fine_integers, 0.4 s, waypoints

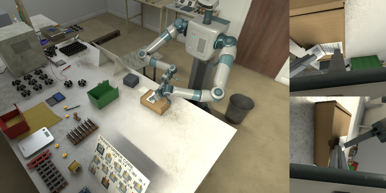R 565 -39 877, 86 10 -51, 50 6 86, 0. L 654 -30 877, 8 -64 -77, 99 12 0, 0. Base. Camera 1444 750 2015, -48 -52 -71, -73 68 -1
56508,-3946,87747,15044,16999,9741,13,65448,-2955,87748,16883,19121,-6146,0,0,0,0

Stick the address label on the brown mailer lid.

56466,-3926,88149,15050,17018,9739,1112,65429,-2941,87153,16884,19151,-6120,11,-3,-4,0
